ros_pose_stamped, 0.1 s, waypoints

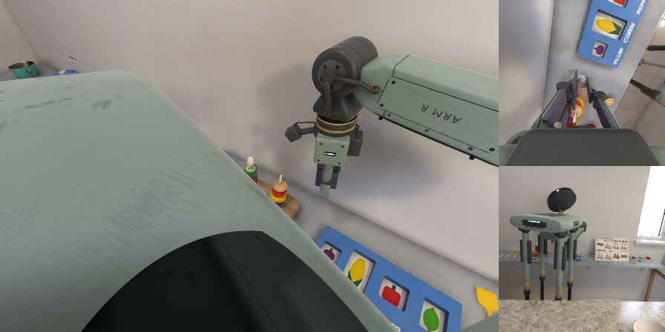R 513 234 182, 7 -11 -99, -82 -58 1, 16. Base. Camera 202 67 550, 40 59 -70, 83 -56 0
pose: {position: {x: 0.5133, y: 0.2343, z: 0.1822}, orientation: {x: 0.886, y: -0.459, z: 0.056, w: 0.033}}
gripper: {position: 0.0158}
base: {forward: 0.0000, left: 0.0000, turn_left: 0.000}

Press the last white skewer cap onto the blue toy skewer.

pose: {position: {x: 0.4795, y: 0.3094, z: 0.1971}, orientation: {x: 0.886, y: -0.459, z: 0.055, w: 0.026}}
gripper: {position: 0.0000}
base: {forward: -0.0002, left: 0.0006, turn_left: 0.000}
